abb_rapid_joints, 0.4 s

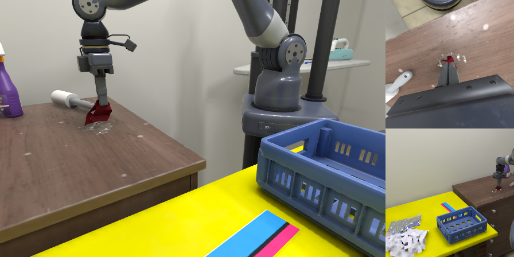R joints 61 47 65 0 68 -14, 325 -480 874, 0 0 -100, 74 68 0, 2. Torso joints 428. Camera 889 -132 1027, -92 -17 -35, -18 98 0
MoveAbsJ [61.1,47.3,64.9,0.1,67.6,-13.5], vmax, fine, tool0;
g_MoveTo 2.3;
Set_torso [428.0];

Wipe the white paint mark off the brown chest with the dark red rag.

MoveAbsJ [57.8,49.1,64.7,0.0,66.1,-10.3], vmax, fine, tool0;
g_MoveTo 0.2;
